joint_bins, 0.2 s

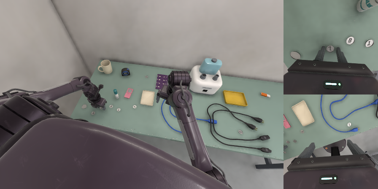R joints 18 -8 -40 93 15 -113 26, 441 43 235, 0 0 -100, 0 -100 0, 110. L joints -4 60 -24 76 -56 -23 81, 329 474 12, 0 0 -100, 10 -99 0, 38. Torso joints 902. Base. Camera 116 35 799, 48 25 -84, 46 -89 0

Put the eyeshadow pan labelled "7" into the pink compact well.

128 128 128 129 128 128 128 255 127 129 129 130 127 128 130 80 128 128 128 128
